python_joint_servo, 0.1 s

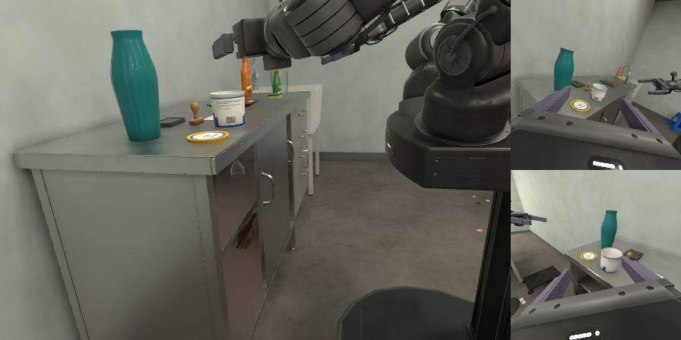R joints -14 -40 -49 146 42 43 50, 388 -231 1101, 72 64 -27, 69 -66 29, 110. L joints -51 -27 -87 126 50 63 55, 437 260 1116, 58 -81 -7, -81 -58 3, 110. Torso joints 545. Camera 251 861 1092, 29 -90 -31, -96 -28 -7
right.servo_j([-0.245, -0.692, -0.848, 2.554, 0.730, 0.754, 0.874])
right.gripper.move(0.110)
left.servo_j([-0.897, -0.472, -1.515, 2.197, 0.866, 1.101, 0.967])
left.gripper.move(0.110)
torso.move(0.545)

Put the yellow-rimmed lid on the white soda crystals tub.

right.servo_j([-0.325, -0.542, -0.712, 2.523, 0.818, 0.608, 0.968])
left.servo_j([-0.899, -0.472, -1.517, 2.196, 0.866, 1.102, 0.967])
